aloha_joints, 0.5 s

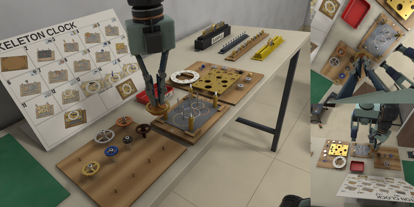R joints -19 26 -8 111 6 43 46, 473 99 106, 0 1 -100, -62 -79 -1, 8. Torso joints 343. Base. Camera 130 451 396, 60 -60 -53, -75 -65 -11
[-0.325, 0.455, -0.133, 1.938, 0.097, 0.748, 0.798, 0.06, 0.343, 0.000, 0.000, 0.000]

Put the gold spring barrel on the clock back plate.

[-0.211, 0.401, -0.154, 2.072, 0.102, 0.677, 0.654, 0.04, 0.343, 0.000, 0.000, 0.000]
